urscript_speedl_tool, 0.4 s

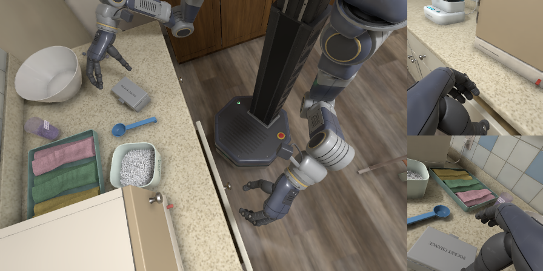R -362 539 434, 5 94 -34, -65 -22 -72, 96, tips 15 -12 123, 21 106 124, 4 106 125, -13 107 122, -28 104 102. L 50 582 35, -67 73 9, 16 2 99, 44, tips 15 -18 124, 21 -76 125, 4 -76 125, -12 -77 122, -27 -79 109. Camera 818, -10 93 36, 99 11 0

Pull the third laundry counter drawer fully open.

speedl(in_tool([-0.003, 0.001, 0.001, -0.01, -0.01, 0.00]), a=5) # right
rq_move(0) # right
set_thumb([0.000, 0.000, 0.000]) # right
set_index([0.000, 0.000, 0.000]) # right
set_middle([0.000, 0.000, 0.000]) # right
set_ring([0.000, 0.000, 0.000]) # right
set_little([0.000, 0.000, 0.000]) # right
speedl(in_tool([-0.090, 0.063, 0.108, 0.10, 0.00, -0.59]), a=5) # left
rq_move(138) # left
set_thumb([0.000, 0.000, 0.000]) # left
set_index([0.000, 0.000, 0.000]) # left
set_middle([0.000, 0.000, 0.000]) # left
set_ring([0.000, 0.000, 0.000]) # left
set_little([0.000, 0.000, 0.000]) # left
